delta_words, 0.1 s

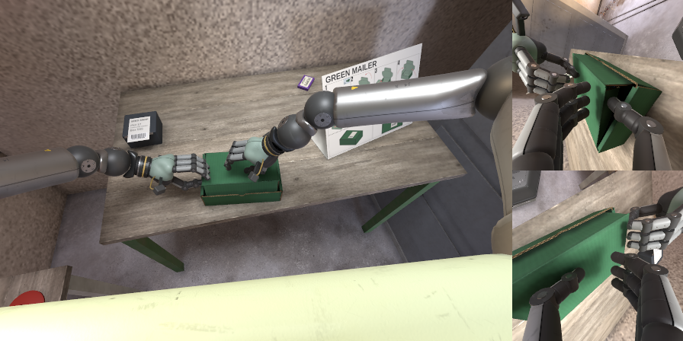R -46 592 381, -56 81 14, -79 -58 19, 39, tips 0 -29 145, 23 28 147, 0 28 147, -23 28 146. L -160 616 356, 90 44 6, -40 86 -30, 26, tips 0 24 144, 23 -19 146, 0 -19 146, -23 -19 146. Base. Head -6 58. Camera 1540, 0 85 52, 100 0 0

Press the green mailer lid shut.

R down 2 near 1 tipaway 0 open 3t500497500i500501500r500500500 L left 25 up 3 near 3 tipaway 0 close 1t500498500i500499500m500499500r500500500 B500500500 E499500
